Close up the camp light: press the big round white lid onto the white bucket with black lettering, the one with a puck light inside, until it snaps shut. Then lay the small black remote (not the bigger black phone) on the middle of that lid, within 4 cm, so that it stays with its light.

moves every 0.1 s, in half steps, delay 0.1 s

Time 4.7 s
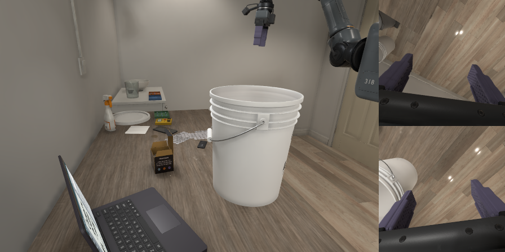C520 R574499506494600498547504588094e651436533 L624508327500600500584500554094e700441318

hold
B500499500
B502495500
B503491500
B505486500
B507481500
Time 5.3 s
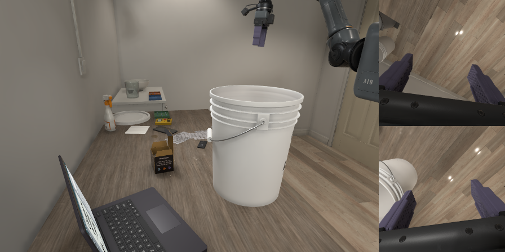C520 R573499507494600498547504588094e650436535 L623508329500600500584500554094e699441320

B508477500
B509473500
B511469500
B513465500
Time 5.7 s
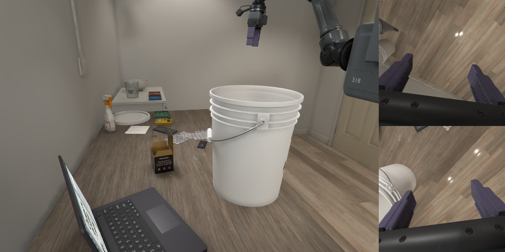C520 R567499518494600498547504588094e643436547 L617508339500600500584500554094e692441332

B514461500
B515457500
B516453500
B518450500
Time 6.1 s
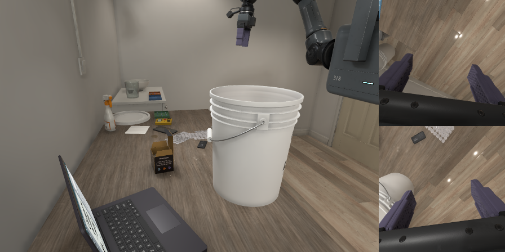C520 R558499535494600498547504588094e633436565 L608508356500600500584500554094e682441350

B519447500
B520445499
B520442499
B521439500
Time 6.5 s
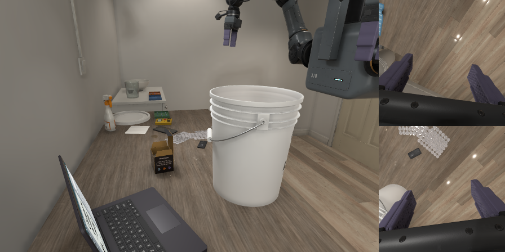C520 R546499557494600498548504588094e620436587 L595508378500600500584500553094e669441373

B522437500
B523436500
B524434500
B524433500
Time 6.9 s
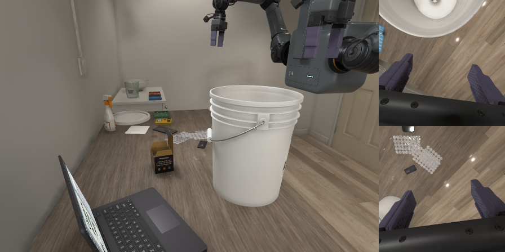C520 R531499583494600498548504588094e605436614 L580508405500600500584500553094e654441399

B524432500
B524431500
B524431500
B525431500
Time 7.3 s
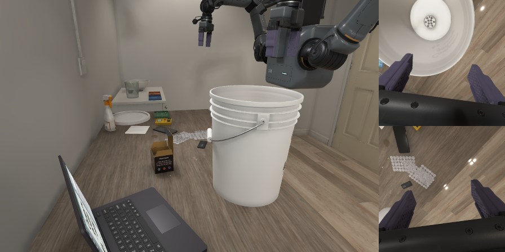C520 R515499612494600498548504588094e590436642 L565508433500600500584500553094e639441427

B525431500
B524431499
B523432499
B523434500
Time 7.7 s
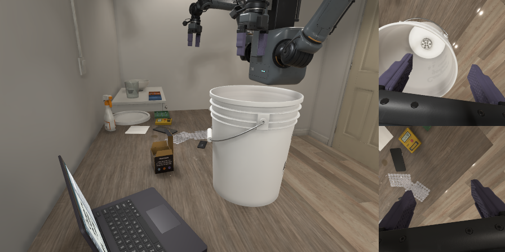C520 R499499640494600498548504588094e574436671 L548508461500600500585500553094e623441456

B523436500
B523437500
B522439500
B521442500
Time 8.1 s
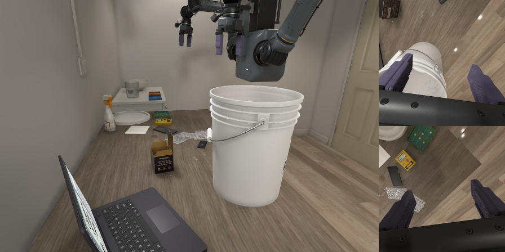C520 R484499667494600498548504588094e559436697 L534508488500600500585500553094e608441482

B520444500
B519447500
B517450500
B516453500
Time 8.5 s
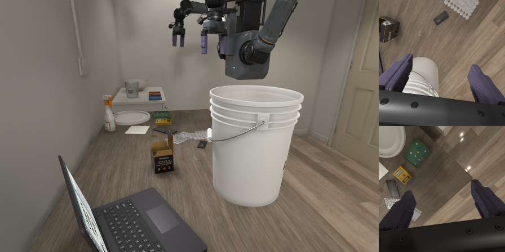C520 R473499687494600498548504588094e550436714 L522508508500600500585500553094e598441499

B515456500
B514460500
B513464500
B512468499
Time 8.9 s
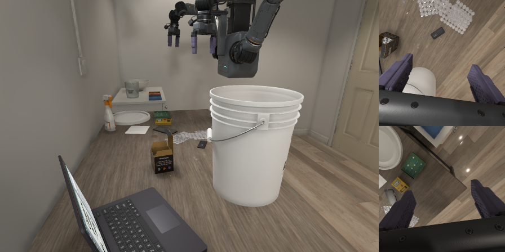C520 R463499705494600498548504588094e540436732 L512508526500600500585500553094e588441517

B510473499
B508477500
B506481501
B505485500
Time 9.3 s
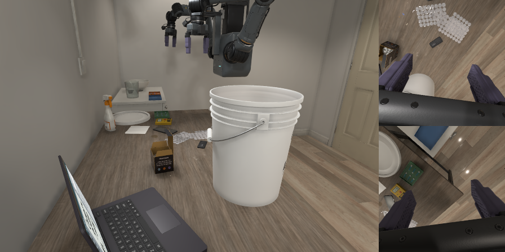C520 R456499718494600498548504588094e532436745 L505508539500600500585500553094e581441530

B504490500
B502495500
hold
hold
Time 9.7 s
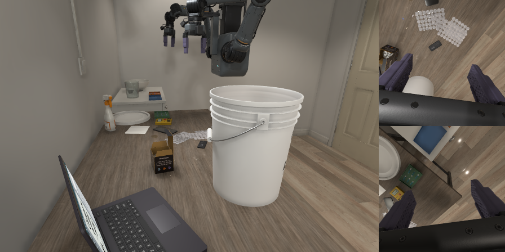C520 R454499721494600498548504588094e531436748 L503508542500600500585500553094e579441533

hold
hold
hold
Re493506507
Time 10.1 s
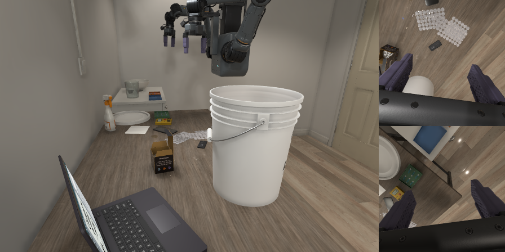C520 R454499721494600498548504588094e531436748 L503508542500600500585500553094e579441533

Re485514517
R500502500500500500460e482518524 L500502500500500500460
R501518506501494506460e492526536 L496518499505494505460e512512488
R503540514505486513460 L489542496510484512460e524534467
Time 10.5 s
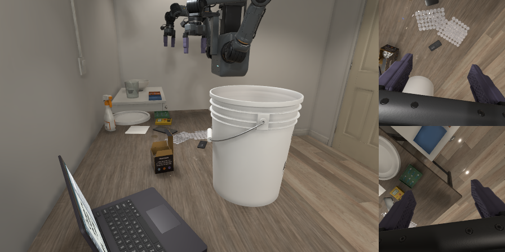C520 R454500721493600498547505588094e528440754 L503509542499600500584500554094e580442532

R504558520506480519460 L485558497515478517500e526560442
R502568520504478522469 L481566497518476519500e525582426
R499570516504476524500 L475568498518476521463
R497570515507474525500 L472568501516476521500
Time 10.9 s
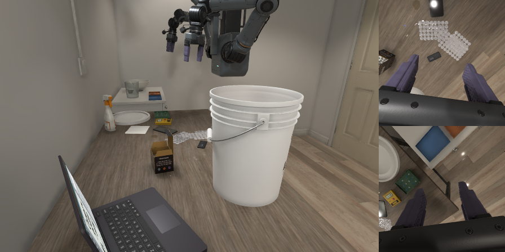C520 R455513725479598500532507594046e533452768 L499522541486598511574503567061e585459517

R494572513507474525500 L468568504516476521500
R489572508505474526500 L463568507518476521500
R487570505505476526500 L455566510518476519500
R482568499507476525500 L450566513516476519500e493576471
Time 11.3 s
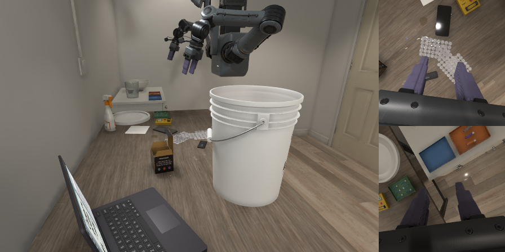C520 R453529728460592498511508599046e534471781 L492537542467592520560503580046e586480506

R477568494507476525500 L442568519516476521500
R473568489506476523500 L435566524516474521500
R468568482506476523500 L430564527511474516500
R463570476506480521500 L424564530506476509500
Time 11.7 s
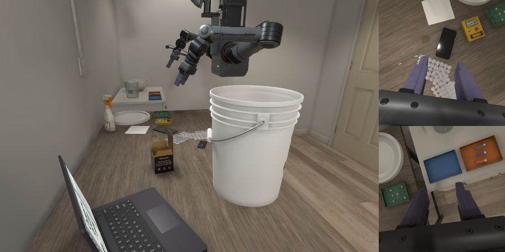C520 R448542726447584493494504600046e532486786 L480550546452584524545501589046e583490503

R454568472503488516500 L422560531501478506500e389652482
R449568467 L423552533499480506500e387642505
R444566460499502504500e409662480 L419546537499482506500e392616520
R438562450e410642462 L418544540499484504500e393584528
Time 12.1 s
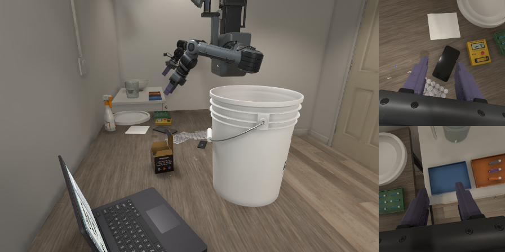C520 R437560719438578489483500599046e518514786 L461564555443580517528500596046e555525501

R433554443501502504500e414596451 L415542544499486504500e396552533
R430550440e421562449 L413540545499486504500e402544541
R430546440500502502500e429548446 L415538544498486502500e407548546
R428542440498502502500 L415538544499486504500
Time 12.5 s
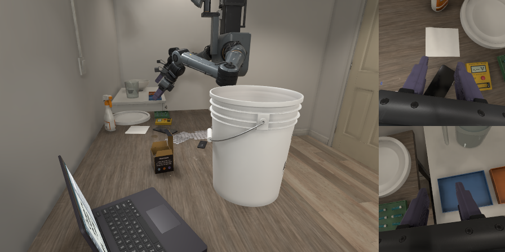C520 R422571705436576490484500599046e500530774 L442573565439579510518501598046e533536510

R428542440 L415538544501484504500
R428542440498502502500 L415540544501484504500
R428542440 L412540543501486504500
R428542440500502502500 L414540542499486504500
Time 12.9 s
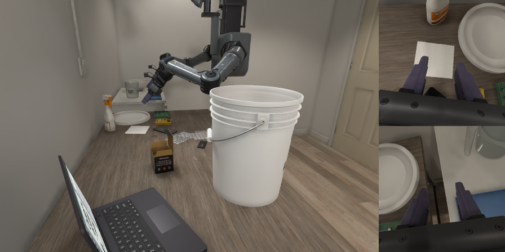C520 R406580691435575490485500599046e488541760 L423582576436577504507501600046e517544523

R428542440498502502500 L414540542499486504500
R430542442498502502500 L414540542501486504500
R433540447 L420538541501486504500
R438536450498502502500 L427534536501488504500
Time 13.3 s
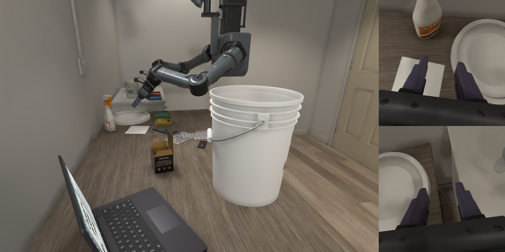C520 R391589678434575491485499599046e479546745 L404590586434575497496501600046e504548538

R445532455 L434532530501490504500
R454528462498502502500 L444528527500492502500
R462524470 L453522521500492502500
R468520480 L462520515500494502500
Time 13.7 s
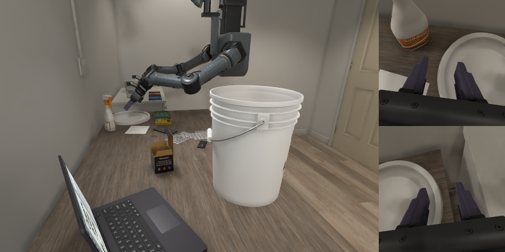C520 R381595668433574491486499599046e475547736 L391596593433574493490500599046e498547547

R479514488498500502500 L477514508500496502500
hold
R498502502 L499504496
hold
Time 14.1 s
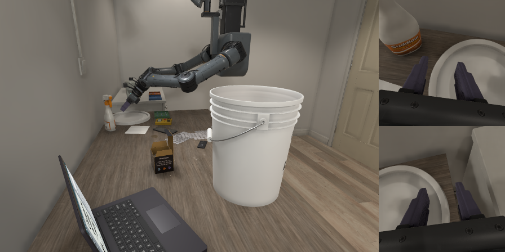C520 R376598665432573491486500599046e473547732 L386598596432573491486500599046e495546553

hold
hold
hold
hold
hold
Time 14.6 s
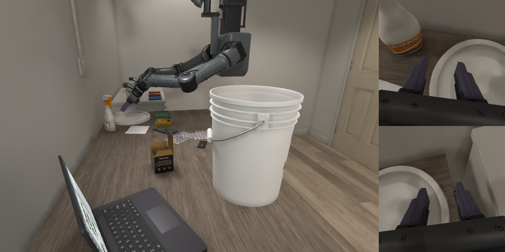C520 R376598665432573490486500599046e473547732 L386598596432573491486500599046e495546553

R508520499 L508522497
R513542495 L515542493
R517554495 L517554495
R513554495 L512552498
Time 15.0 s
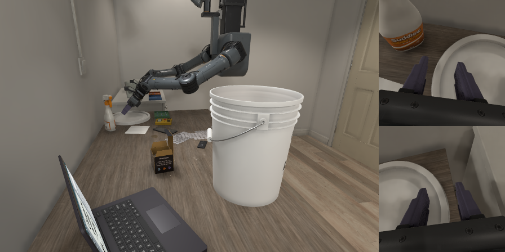C520 R378606664432573491486500599046e475550732 L388606595433573491486500599046e497549552

R508550497500502500500 L506548497
R504544497 L504544499
R502538498 L502538500
R502534500 L502534500
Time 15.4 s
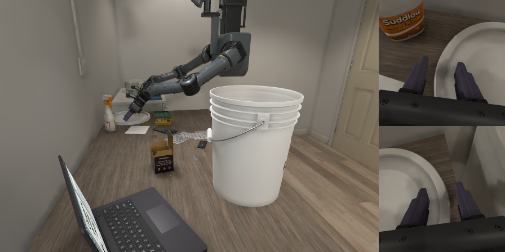C520 R379616664432573491487500599046e476553730 L389616594432573491486500599046e498551553

R500526502 L500528502
R500520500 L500520500
R500512500 L500510500
hold
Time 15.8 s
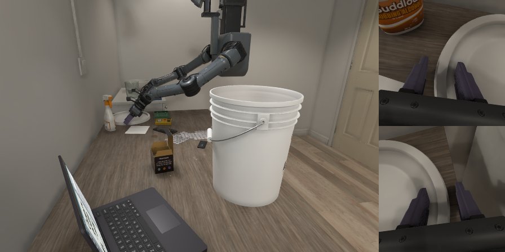C520 R379620664432573491487500599046e476553730 L389620595432573491486500599046e498552554

hold
R502502500500500498460 L502502500500500498460
R502498500500500498460 L502500500500500498460
R502498500502500500460 L502500500498500500460
hold
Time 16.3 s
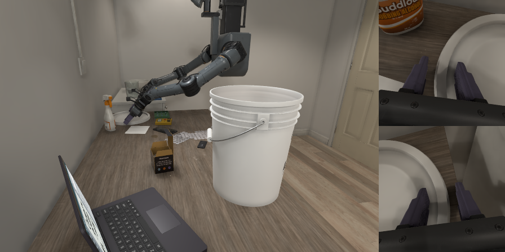C520 R379620664433573491487500599046e476554730 L389620595433573491486500599046e498552554

L500500498500500500460
R498498500500500500469 L499500496500500500471
hold
hold
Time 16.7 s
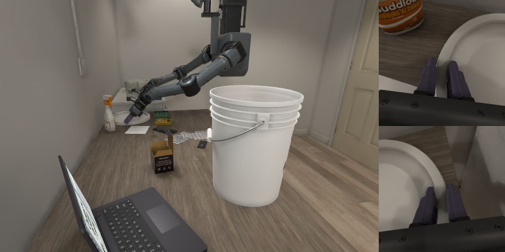C520 R379619663432573491487500599021e476553729 L389620595432573491487500599021e498552554

hold
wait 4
R500480502500498500500 L500478498
R498456502 L502456498500498500500
R496434501500496500500 L499432496500496500500
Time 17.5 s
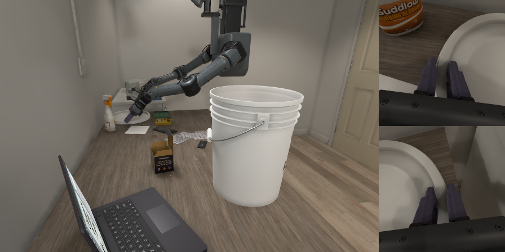C520 R379615664432573491487500599021e476552731 L390615595432573491487500599021e498551552

R498420500 L501418496
R504410499 L505406493500496500500
R508404497500496500500 L511400492
R511404496 L515400491500496500500
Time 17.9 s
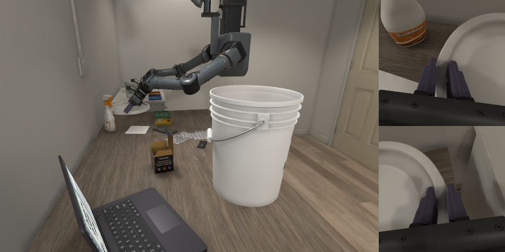C520 R380596663432573490485500599021e474547733 L391596594433573490485500599021e497548549

R517404495502496498500 L521400490500496500500e498496498
R521406492502494498500 L526402487500494500500
R523412492 L528408487498494500500
R519434494500496500500 L522430488
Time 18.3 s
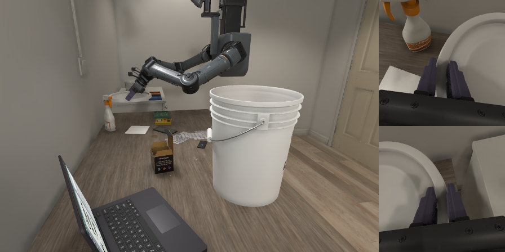C520 R384575661433573488483500599021e471543732 L397575593433573489483500599021e497547549

R513456495 L514454489
R513468495502496498500 L513464492
R511468496 L513464492500496500500e485468497
R512468498502496500500 L510460498498498502500e479418465
